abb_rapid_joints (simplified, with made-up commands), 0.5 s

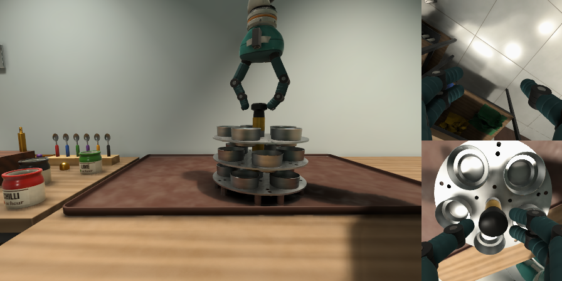R joints 69 125 -35 113 -59 87 3, 375 -438 191, 0 2 -100, -95 -30 -1, 40, tips 0 -29 146, 12 28 147, -12 28 147. L joints 143 98 -103 109 -69 92 113, 456 357 176, 0 0 -100, 24 97 0, 66, tips 0 42 145, 12 -41 147, -12 -40 147. Torso joints 374. Base. Head -46 7. Camera 158 -66 159, 69 -71 -12, -72 -70 0
T_ROB_R: MoveAbsJ [69.0,125.4,-34.6,113.2,-58.6,87.3,2.8], v10, fine, tool0;
T_ROB_R: g_MoveTo 40.0;
T_ROB_R: Set_thumb [0.0,-29.1,145.9];
T_ROB_R: Set_index [11.5,27.8,146.7];
T_ROB_R: Set_middle [-11.5,28.2,147.0];
T_ROB_L: MoveAbsJ [142.6,98.2,-103.4,108.6,-69.4,91.6,113.2], v10, fine, tool0;
T_ROB_L: g_MoveTo 65.7;
T_ROB_L: Set_thumb [0.0,42.3,145.2];
T_ROB_L: Set_index [11.5,-40.5,146.5];
T_ROB_L: Set_middle [-11.5,-40.4,146.7];
Set_torso [374.3];
Set_base [0.0,0.0,0.0];
Set_head [-45.9,6.8];

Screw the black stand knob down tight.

T_ROB_R: MoveAbsJ [75.5,123.6,-39.1,113.8,-60.5,89.5,-60.5], v60, fine, tool0;
T_ROB_R: g_MoveTo 40.3;
T_ROB_R: Set_index [11.5,28.3,146.6];
T_ROB_R: Set_middle [-11.5,28.3,147.0];
T_ROB_L: g_MoveTo 66.8;
T_ROB_L: Set_thumb [0.0,42.5,145.1];
T_ROB_L: Set_index [11.5,-40.4,146.4];
T_ROB_L: Set_middle [-11.5,-40.8,146.7];
Set_base [0.0,-0.1,0.0];
Set_head [-45.7,6.9];
